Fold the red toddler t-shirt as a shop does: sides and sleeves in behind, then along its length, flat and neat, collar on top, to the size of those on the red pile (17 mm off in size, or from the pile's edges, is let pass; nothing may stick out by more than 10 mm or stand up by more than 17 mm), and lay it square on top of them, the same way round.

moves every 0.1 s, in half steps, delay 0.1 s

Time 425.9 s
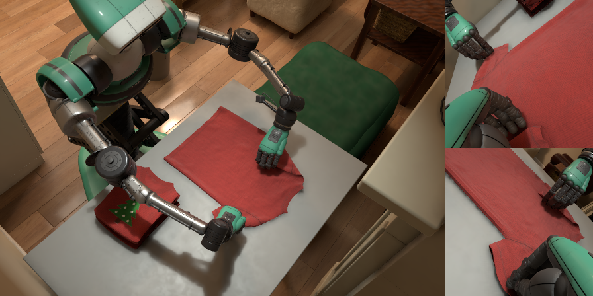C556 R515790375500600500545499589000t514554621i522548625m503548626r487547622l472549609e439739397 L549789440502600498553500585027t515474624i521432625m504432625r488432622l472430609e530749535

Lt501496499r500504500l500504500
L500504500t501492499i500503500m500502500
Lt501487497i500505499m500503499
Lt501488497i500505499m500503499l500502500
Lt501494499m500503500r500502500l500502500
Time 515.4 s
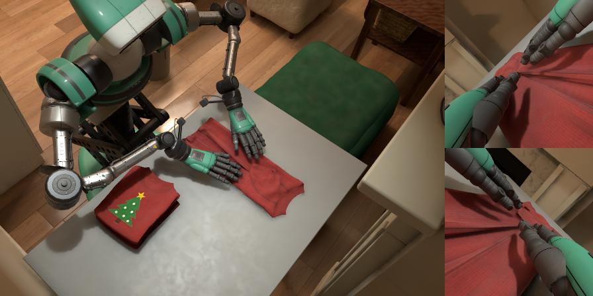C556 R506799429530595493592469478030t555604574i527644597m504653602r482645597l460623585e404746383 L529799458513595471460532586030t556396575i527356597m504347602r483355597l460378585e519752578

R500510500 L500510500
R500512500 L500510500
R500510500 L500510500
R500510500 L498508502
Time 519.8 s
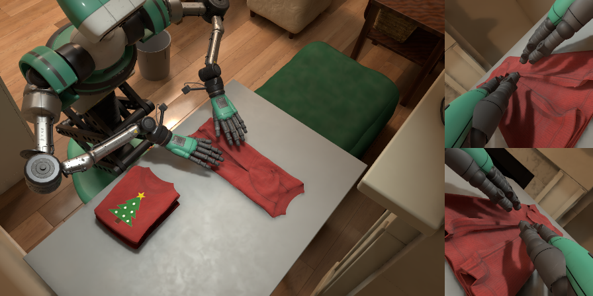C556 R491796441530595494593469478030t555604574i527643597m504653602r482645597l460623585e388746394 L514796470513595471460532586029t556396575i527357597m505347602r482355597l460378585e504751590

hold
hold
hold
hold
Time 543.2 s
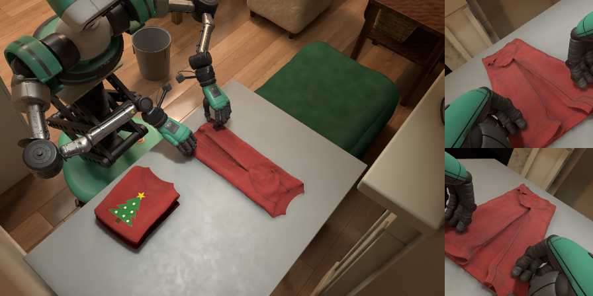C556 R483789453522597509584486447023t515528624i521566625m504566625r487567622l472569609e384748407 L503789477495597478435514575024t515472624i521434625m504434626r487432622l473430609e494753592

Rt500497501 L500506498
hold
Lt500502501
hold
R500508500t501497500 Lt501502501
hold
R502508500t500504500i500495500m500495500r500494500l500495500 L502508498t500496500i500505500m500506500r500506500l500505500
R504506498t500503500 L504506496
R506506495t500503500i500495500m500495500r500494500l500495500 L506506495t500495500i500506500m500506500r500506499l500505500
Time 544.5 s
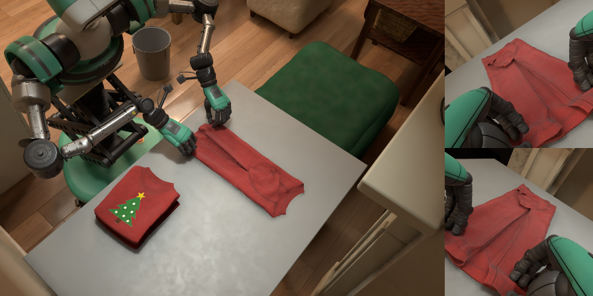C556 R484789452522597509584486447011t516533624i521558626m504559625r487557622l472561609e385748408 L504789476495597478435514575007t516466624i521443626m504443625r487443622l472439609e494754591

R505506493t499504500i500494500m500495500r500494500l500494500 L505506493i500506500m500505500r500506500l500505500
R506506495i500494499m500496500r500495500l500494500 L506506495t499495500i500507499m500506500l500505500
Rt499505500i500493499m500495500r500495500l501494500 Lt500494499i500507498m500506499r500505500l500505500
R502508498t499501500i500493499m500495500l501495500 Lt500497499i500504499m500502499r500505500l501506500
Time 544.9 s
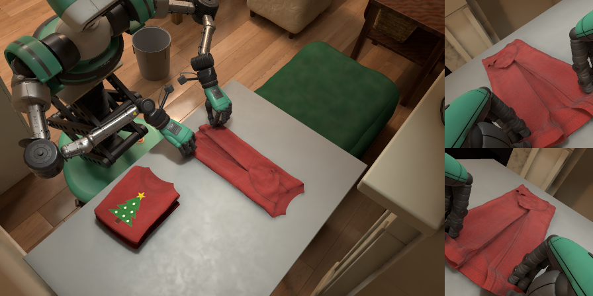C556 R485789451522597509584486447005t515533625i521553626m504553625r487549622l472552610e385748408 L505789475495597477436514575001t515465625i522449626m504448627r487449622l472446609e495754590

Rm500495500 Lt501482494i498510496m501505497
Rt500506499i500497499m500499499 Lt503469487i497517492m501509495
Rt501520494i499492497m500496497 L502508500t504460480i497522489m501512494l500501500
R500508500t503534487i498486494m501492496
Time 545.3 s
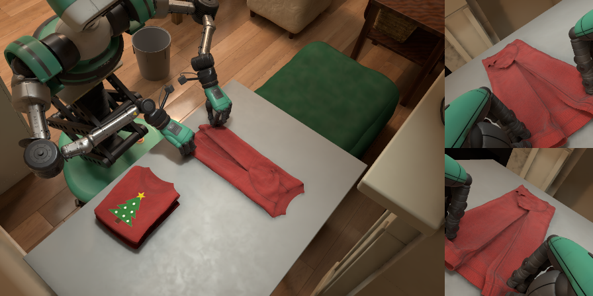C556 R485789451522597509584486447002t516533625i521549625m504552625r487547622l473549609e385748408 L505789475495597477435514575000t516464625i523449626m504449626r487453622l473451609e495754590

Rt504541480i497480490m501489495
hold
Rt504540480m500490495 Lt504462480
Ri496478489
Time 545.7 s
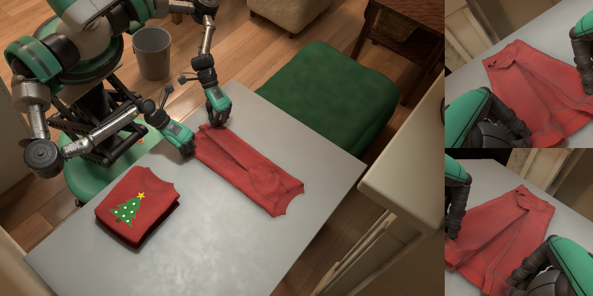C556 R485789451522597509584486447000t516535625i522551626m505550625r487547622l473549609e385748408 L505789475495597477436514575000t516463625i522449626m504449626r487453622l472451609e495754590

hold
hold
hold
R502496498 L504496498
R505484493500498502500 L508484495
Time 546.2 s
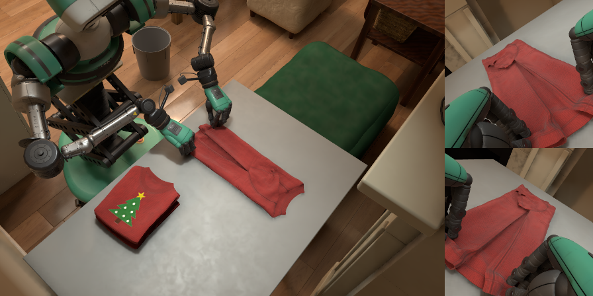C556 R485788451522597509584486447000t516536625i522551626m503550625r487547622l473549609e385748408 L505789475495597478435514575000t516463625i522449626m504449626r487453622l472451609e495754590

R509476489 L511474493
R511472487m502490495 L515470492
R515472486 L517470488500500502500
R518472484 L521472486
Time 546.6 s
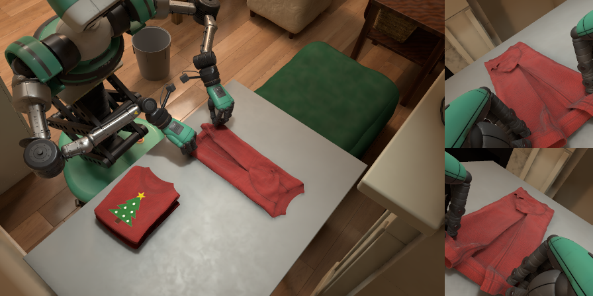C556 R487783448521597509584487448000t517536625i522551626m504550625r487547622l473549609e386746407 L508783473494597478435513575000t516463625i522449626m504450626r487453622l472451609e496753588

R522472480 L522474484
R522474478 L524474481
R524472477 L526472479
R524472479 L524472479
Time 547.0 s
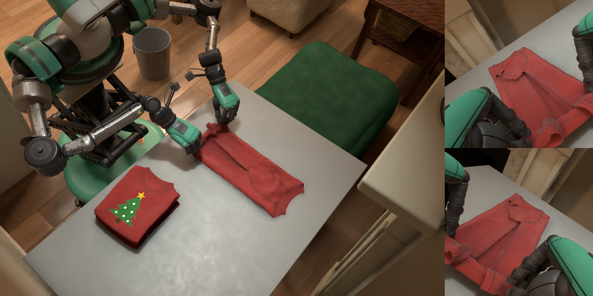C556 R492778444521597509584487448000t517536625i522551626m504550625r487547622l473549609e388744408 L513778470494597478435513575000t516463625i522449626m504450626r487453622l472451609e498752583

R517482488 L517482488
R506494495 L506492495
hold
hold
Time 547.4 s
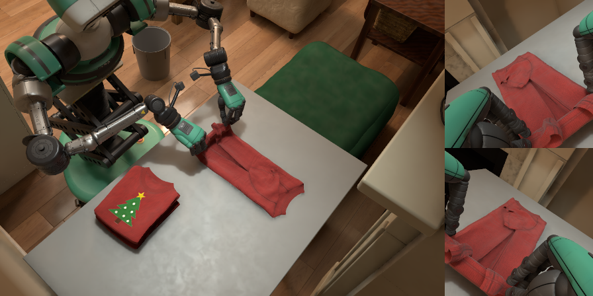C556 R494776442521597509584487448000t517536625i522551626m504550625r487547622l473549609e389743408 L515776468494597478435513575000t516463625i522449626m504450626r487453622l472451609e499752580

hold
hold
R509484491 L509484491
R520466482e512478501 L520468482498498498500
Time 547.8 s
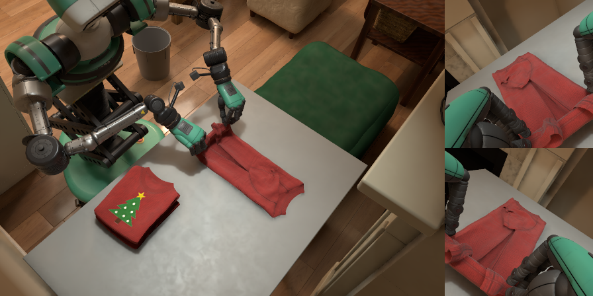C556 R495774441521597509584487448000t517536625i522551626m504550625r487547622l473549609e389743408 L516773467494597478435513575000t516463625i522449626m504450626r487453622l472451609e499752580

R528458477 L525460475
R528462477 L527464475
R528464477 L527464475
R527464475 L528464477
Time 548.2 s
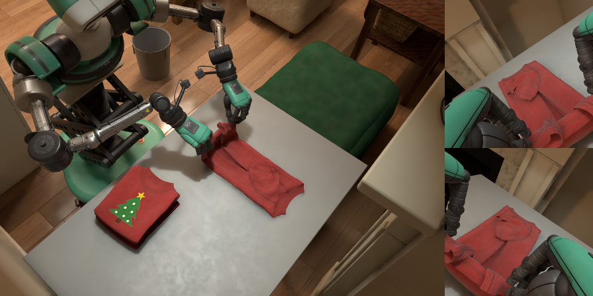C556 R500767437521597509584487448000t517536625i522551626m504550625r487547622l473549609e393738409 L521767462495597477435514574000t516463625i522449626m504450626r487453622l472451609e501750573

R528466477 L528464477
R528466477 L528464477
R526466477 L526466477
R526468477 L526470479
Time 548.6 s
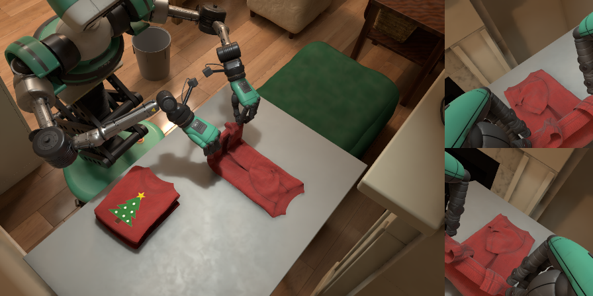C556 R506760432521597509584487448000t517536625i522551626m504550625r487547622l473549609e397735410 L527760457495597477435514574000t516463625i522449626m504450626r487453622l472451609e502747566

R524470479 L524472479e505478471
R524472479498500498500 L524472479
R524476479 L524476479
R524480481 L522480480
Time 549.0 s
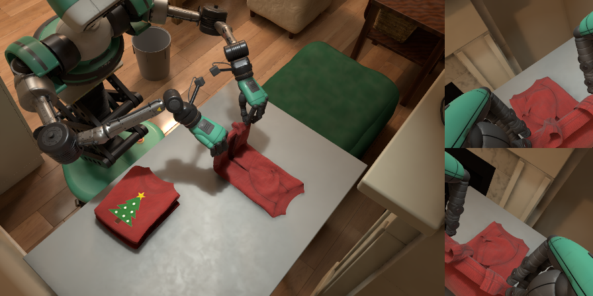C556 R511755428521597508584486448000t517536625i522551626m504550625r487547622l473549609e401733412 L532755453495597477435514574000t516463625i522449626m504450626r487453622l472451609e502743560

R522482482 L522482482
R522484482e513484509 L522484482
R522486482 L522486482
R520488482 L518488482
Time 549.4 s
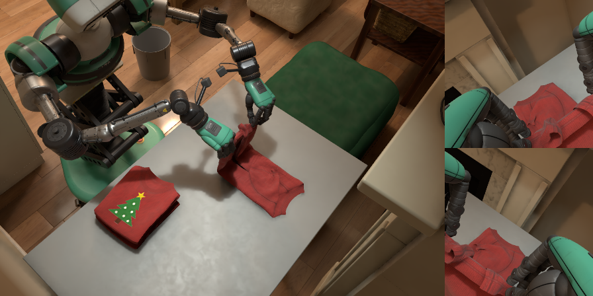C556 R516751424521597508584486448000t517536625i522551626m504550625r487547622l473549609e404730414 L537751449495597477435514574000t516463625i522449626m504450626r487453622l472451609e502741554

R513492489 L511492489
hold
hold
hold
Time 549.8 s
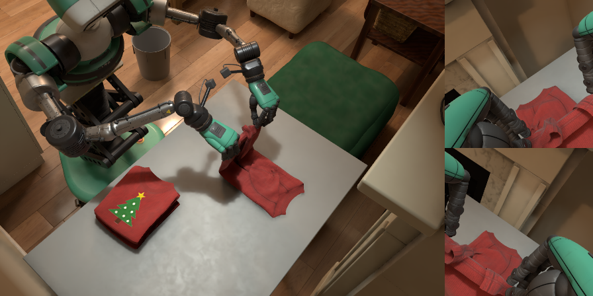C556 R517750422521597508584486448000t517536625i522551626m504550625r487547622l473549609e405730415 L539750447495597477435514574000t516463625i522449626m504450626r487453622l472451609e502740552

hold
L500500500
hold
L500500502
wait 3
L498500500
R496498502 L496500502 B501500500
R494498505 L494500505 B503500500
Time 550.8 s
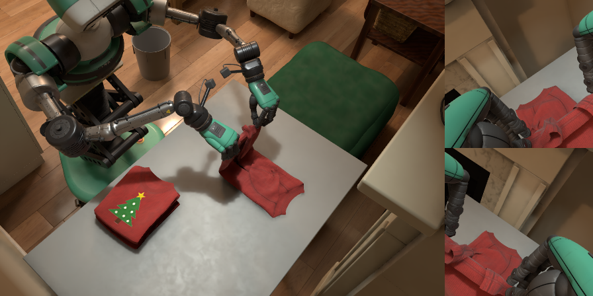C556 R517750422521597508584486448000t517536625i522551626m504550625r487547622l473549609e405730415 L539751448495597477435515574000t516463625i522449626m504450626r487453622l472451609e502740552

R493500507 L493498507 B505500500
R491500507 L491500507 B507500500
R487500509 L489500509 B508500500
R485498512 L485498512 B509500500
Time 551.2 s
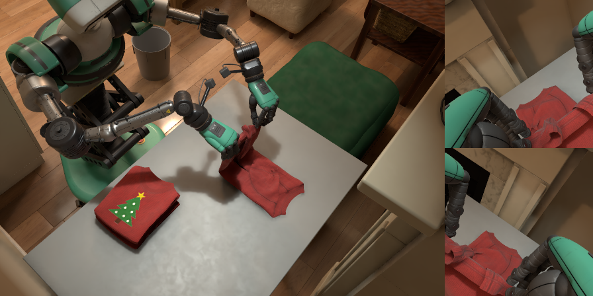C556 R517750422521597508584486448000t517536625i522551626m504550625r487547622l473549609e406730412 L539751448495597477435515574000t516463625i522449626m504450626r487453622l472451609e504741553

R483500514 L483498512 B510500500
R479498514 L481498514 B512500500
R479500514 L480500516 B513500500
R480500516 L478500516500502502500 B514500500
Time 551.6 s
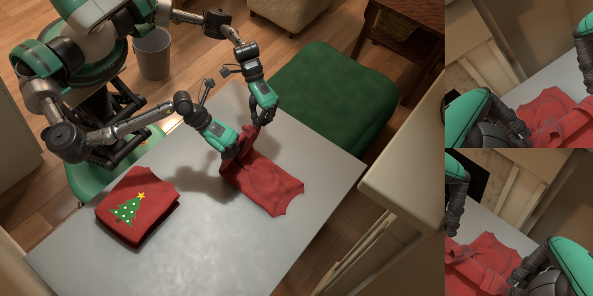C556 R517750422522597508584486448000t517536625i522551626m504550625r487547622l473549609e407731408 L539750448496597477435515574000t516463625i522449626m504450626r487453622l472451609e508742554

R476500519 L476500519 B515500500
R472498519 L474498519 B516500500
R474500519 L474498519 B516500500
R474500519502500502500 L474498521502500500500 B517500500
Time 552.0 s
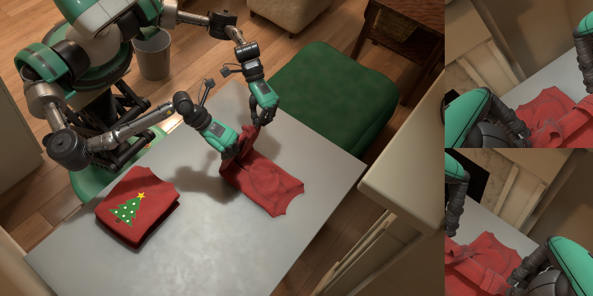C556 R517750422522597508584486448000t517536625i522551626m504550625r487547622l473549609e409731403 L539751448495597477435514575000t516463625i522449626m504450626r487453622l472451609e513743554

R472500521 L472498521 B517500500
R470498523e483494492 L472498521e501496526 B518500500
R470500521 L472500521 B518500500
R472498521 L472498523 B518500500
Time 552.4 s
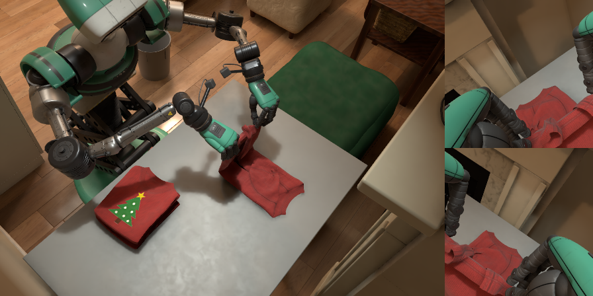C556 R517750422521597509584486448000t517536625i522551626m504550625r487547622l473549609e411731396 L539750448495597477435514575000t516463625i522449626m504450626r487453622l472451609e519743555

R472500521 L472500521 B517500500
R472498523 L472500521 B517500500
R472498521 L472498521 B517500500
R474500519 L474498519 B516500500
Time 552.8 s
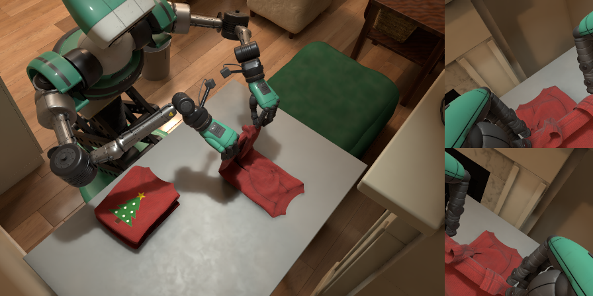C556 R517750422521597509584486447000t517536625i522551626m504550625r487547622l473549609e414731391 L539751448495597477435514575000t516463625i522449626m504450626r487453622l472451609e524743555

R476500519 L476498517 B515500500
R478498516 L478500516500500500500 B514500500
R478498516 L480498516 B514500500
R479500514 L482500516 B512500500
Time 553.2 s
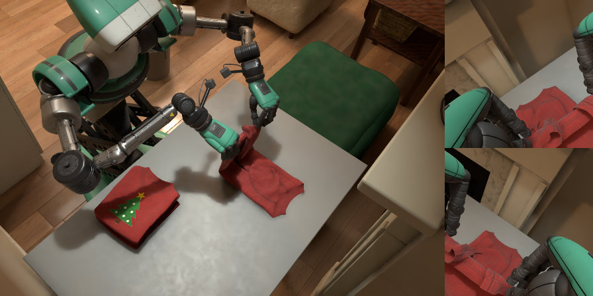C556 R517750422521597509584486448000t517536625i522551626m504550625r487547622l473549609e417732387 L539751447495597477435514575000t516463625i522449626m504450626r487453622l472451609e529743555

R483500514 L483500514 B511500500
R485498512 L483500512 B510500500
R485498512 L485496510 B509500500
R489500507 L489498509 B507500500
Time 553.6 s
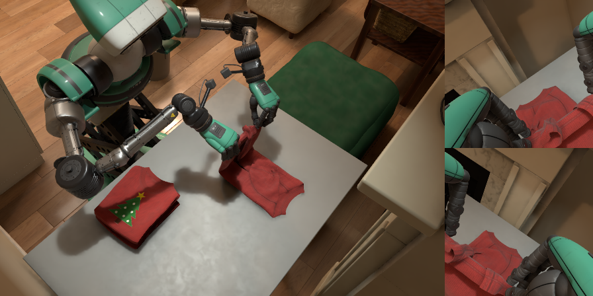C556 R518750422521597509584487448000t517536625i522551626m504550625r487547622l473549609e419732384 L539751447495597477435514575000t516463625i522449626m504450626r487453622l472451609e532743554

R491500507e496492498 L491498507 B505500500
L492498505
R496498502 B501500500
hold
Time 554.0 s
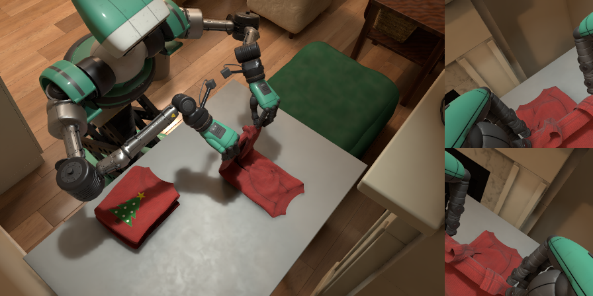C556 R518751422521597509584487448000t517536625i522551626m504550625r487547622l473549609e419731383 L539751447495597477435514575000t516463625i522449626m504450626r487453622l472451609e533743554

hold
hold
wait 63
R507496493 L507496493
R515494486502500502500 L515494486502500502500
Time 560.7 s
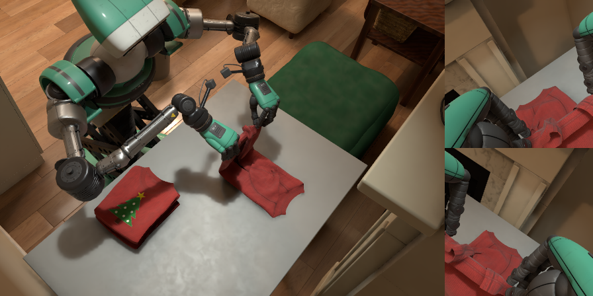C556 R518750422521597509584487448000t517536625i522551626m504550625r487547622l473549609e420731383 L539750447495597477435514575000t516463625i522449626m504450626r487453622l472451609e533743554

R520494482 L520494482
R522496480 L522496480502502502500
R522496482502498502500 L522498480502502502500
R520498482 L522498480502502504500
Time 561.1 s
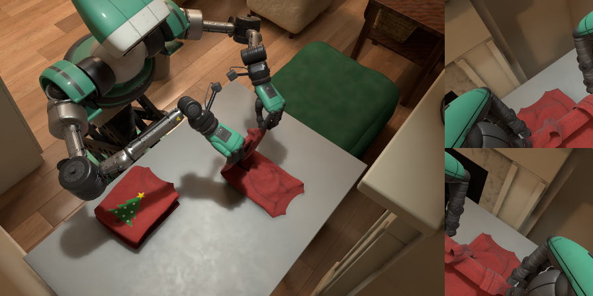C556 R522749418520597511585489448000t517536625i522551626m504550625r487547622l473549609e422731383 L544750443493598479436511576000t516463625i522449626m504450626r487453622l472451609e534743549

R522502480502500502500 L522500480
R524506477502500502500 L524504479502500502500
R526512477502500504500 L526512479502500504500
R526516479502498504500 L526518477502500504500
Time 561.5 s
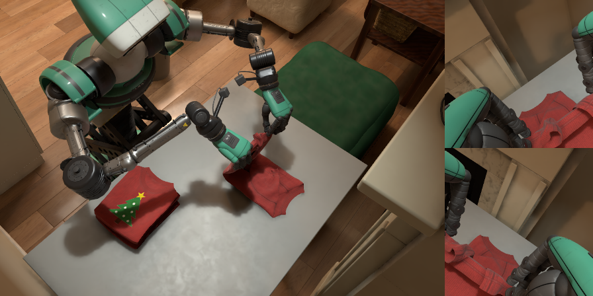C556 R527751414517598513585491448000t517536625i522551626m504550625r487547622l473549609e424731384 L548751439490598481436508576000t516463625i522449626m504450626r487453622l472451609e534743544

R528522479502498504500 L526522477502500504500
R526524477504500504500 L526524477504502504500
R526526477504500504500 L526526479504502504500
R524526479502500504500e513502507 L524528479502502504500
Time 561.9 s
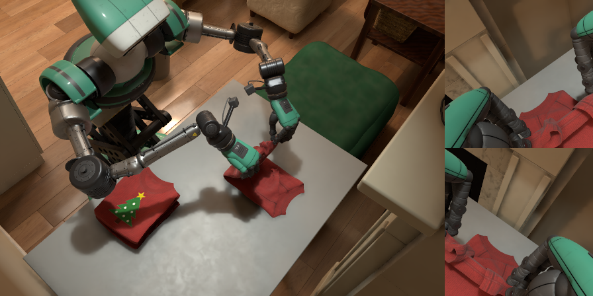C556 R533756409514598515586496448000t517536625i522551626m504550625r487547622l473549609e427734386 L554756434487598484436504577000t516463625i522449626m504450626r487453622l472451609e534744538

R524528481502498504500 L524528479502500504500
R522528482502498504500 L522530482502500504500
R520530482504498504500 L520530482502500504500
R518530484 L520530482504502504500
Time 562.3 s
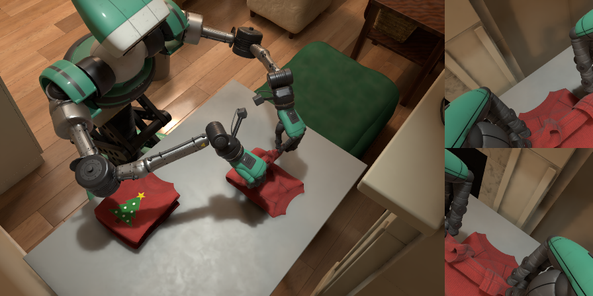C556 R537762405511598518586500450000t517536625i522551626m504550625r487547622l473549609e430735387 L558762430484598486437501577000t516463625i522449626m504450626r487453622l472451609e533746534

R518526484502500502500 L520526484
R518526484502500504500 L518526484502500504500
R517524486504500504500 L515526486502500504500
R517524486 L515524486502500504500
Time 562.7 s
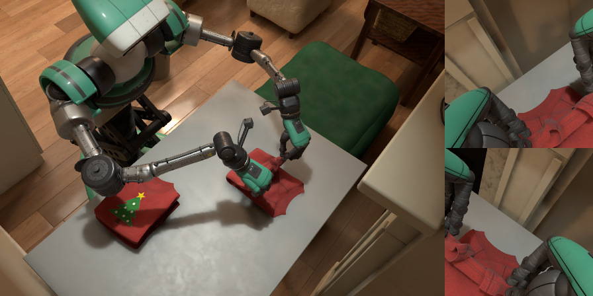C556 R541768402508598520586503450000t517536625i522551626m504550625r487547622l473549609e433737389 L562768427481598488437497578000t516463625i522449626m504450626r487453622l472451609e533746529

R515520486502498502500 L515522486502502502500
R513520489502498504500 L513520489502502502500
R513518489 L513520491502500502500
R511518491502500502500 L511518491502500502500
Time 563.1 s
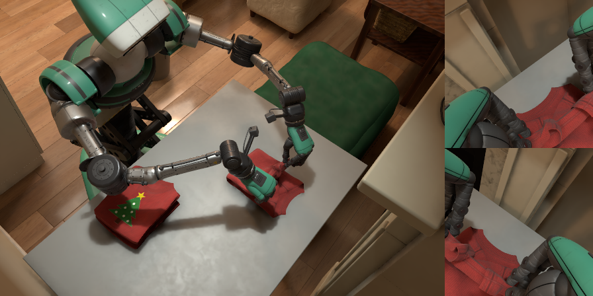C556 R544772400506597522587506451000t517536625i522551626m504550625r487547622l473549609e436738391 L565772424479597490438495578000t516463625i522449626m504450625r487453622l472451609e532747525

R507512493 L507512493
hold
hold
hold
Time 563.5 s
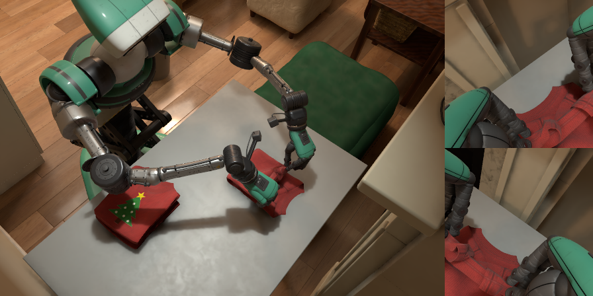C556 R545774399506597523587506451000t517536625i522551626m504550625r487547622l473549609e436739392 L566774423479597491438494578000t516463625i522449626m504450625r487453622l472451609e531747524

hold
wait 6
R502502498500500502500 L502502498500500502500
R504506498 L506506495502500502500
R508510495502500502500 L508510495502500502500
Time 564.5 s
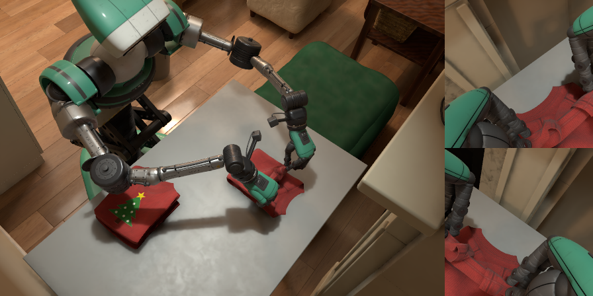C556 R545774398505597523587507451000t517536625i522551626m504550625r487547622l473549609e437739392 L567774423478597491438493578000t516463625i522449626m504450625r487453622l472451609e531747523

R508512495502498502500 L508512495502500502500
R507514493502498502500 L507514493
R507514493 L507514493502502502500
R507514493502500502500 L507516493502502502500
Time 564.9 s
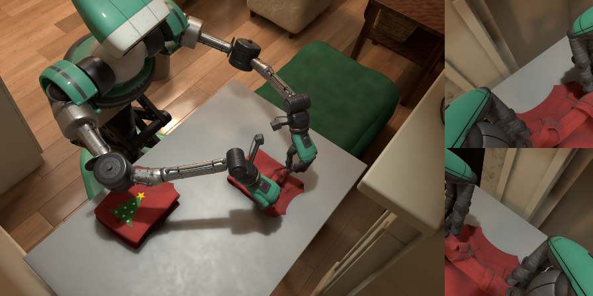C556 R546777397504597524587509452000t517536625i522551626m504550625r487547622l473549609e439740394 L568777422477597492438492578000t516463625i522449626m504450625r487453622l472451609e530747520

R507514493 L507516493502500504500
R509516493502500504500 L507516493502500504500
R507516493 L507514493
R508514495 L505514493
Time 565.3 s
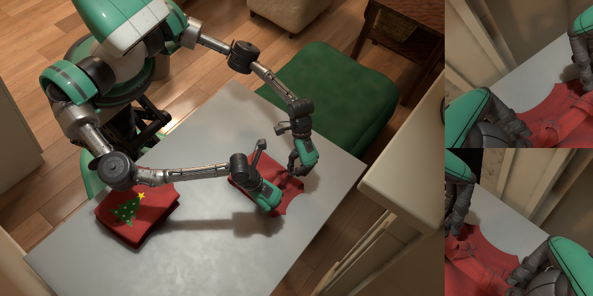C556 R548780396502597526587511452000t517536625i522551626m504550625r487547622l473549609e441741396 L570780421475597494439488578000t516463625i522449626m504450625r487453622l472451609e529747516

R505514493 L506514495
R506512495 L506512495
R504510498 L506510495
hold
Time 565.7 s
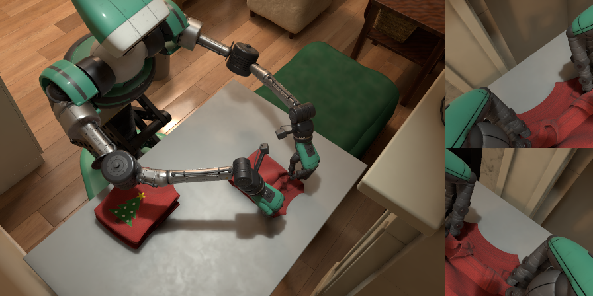C556 R549783395501597526587512452000t517536625i522551626m504550625r487547622l473549609e442742397 L571783419475597494439489578000t516463625i522449626m504450625r487453622l472451609e529747515

hold
R500498500
hold
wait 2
R502500498t503534483i497481491m500493495r500502500l499502500 L500500500t503467484i497519491m501507495r500498500l500498500
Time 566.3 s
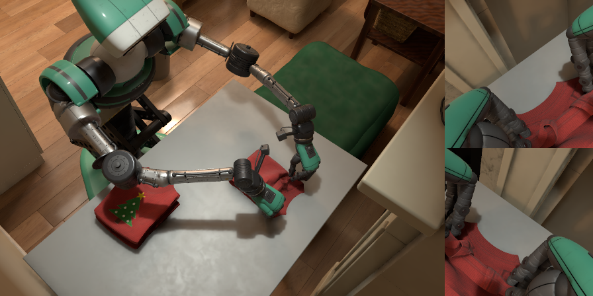C556 R550783395502597526587511452000t517536625i522551626m504550625r487547622l473549609e443742397 L571783419475597494439489578000t516463625i522449626m504450625r487453622l472451609e529747515

R506500495498500498500t500516493i499498498m500504498r500510501l497510501 L502500498500500498500t501485493i499504497m500496498r499489501l499493500
R505500493496500496500t499496499i499511500m500512500r500516501l498519501 L504500496498500496500t499505499i499489499m500488500r500485500l499481501
R506500495495500494500t499489500i500514500m500515501r500518501l501518500 L506498495495500494500t499512500i499485499m500485500r500485500l500485500
R504498496t498485501i499515499m500514501r500511499l502510499 L506498495t499515501i499485499m501486500r501492499l501491500
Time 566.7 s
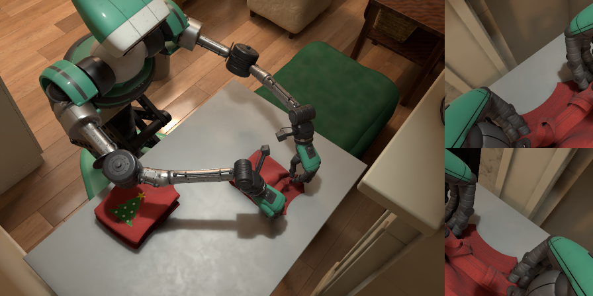C556 R551784393504597523587508452017t516531624i521563626m504563625r487565623l471568610e443742397 L572783418477597492439492579017t515469624i521437625m504437625r487437622l472435610e529748515

R504498496498500496500t499490500i500508499m500508500r500506499l502504499 L504498496498498496500t500509501i500491500m500493500r500493500l501495499
R504498496498502496500t500497500i500502499m500502500 L504498496498498496500t500503500i500498500
R504500496496502496500i500499500e498494496 L504500498496498496500r500497500
R504498498496502496500 L504500498496500496500t500499500e505498508
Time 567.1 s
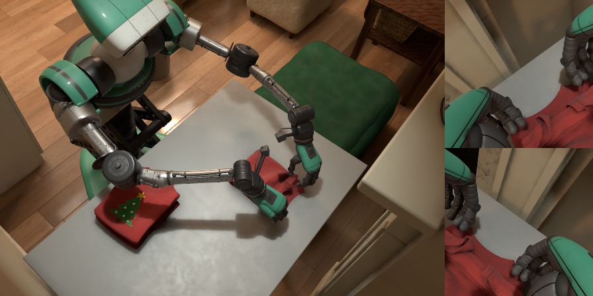C556 R552784393506597522587506451027t515526624i521568625m504568625r487568622l473570609e442742397 L573783417479597491438494578027t515474624i521432625m504432625r487433622l472431609e529748515

R502498500498500496500 L502500500498500496500l500499500
hold
R500500500500500498500
hold
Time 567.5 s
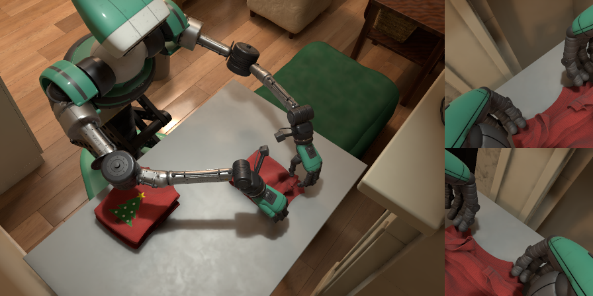C556 R552783392508598520587503451026t515526624i521567625m504567625r487568622l473570609e442742396 L573783417481598490438496578026t515474624i521432625m504432625r487432622l472430609e529748516

hold
R496500504500500502500t500503500i500498500m500497500r500497500l500497500 L498500502t500497500i500501500m500502500r500503500l500503500
R493502507502500504500t500505500i500496500m500495500r500495500l500495500 L496502502500498502500t500495500i500503500m500504500r500505500l500505500
R493502507502500504500i500495500m500495500r500495500l500495500 L494502505502500504500t500495500i500503500m500504500r500505500l500505500
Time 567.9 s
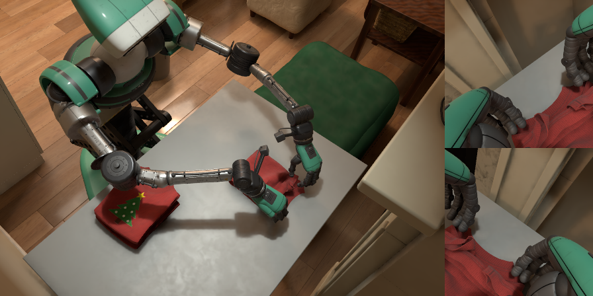C556 R552784393507598521587504451022t515528624i521565625m504565626r487565622l473567609e442742396 L573784418480597490437496578022t515471624i521433625m504434625r487435622l472433609e529748516

R492502505502500504500t500504500i500495500m500494500r500495500l500495500 L494500505t500496500i500504500m500504500r500505500l500505500
R492500505t500504500i500495500m500494500r500495500l500495500 L494498505t500496500i500504500m500504500r500505500l500505500
R492498505t500504500i500495500m500494500r500495500l500494500 L495500507t500496500m500504500r500505500l500505500
R494498505t500504500i500495500m500494500r500495500l500494500 L495500507t500496500i500504500m500505500r500505500l500505500
